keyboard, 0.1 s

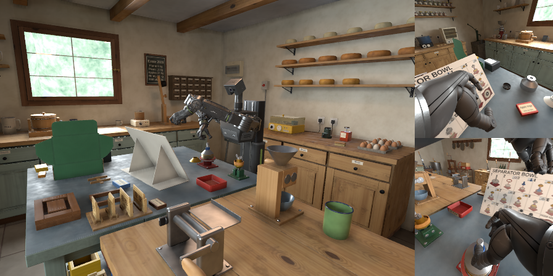R 6 320 1494, 44 81 -38, -66 0 -76, 25, tips 14 13 91, 13 66 91, 5 37 62, -8 34 55, -18 32 49. L -178 209 1454, -16 80 57, 97 0 26, 25, tips 13 -13 90, 14 -66 91, 5 -37 62, -8 -34 55, -18 -33 50. Base. Camera 491, 0 20 98, 100 -2 0

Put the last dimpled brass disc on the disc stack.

R> a10 f14 w13 x1
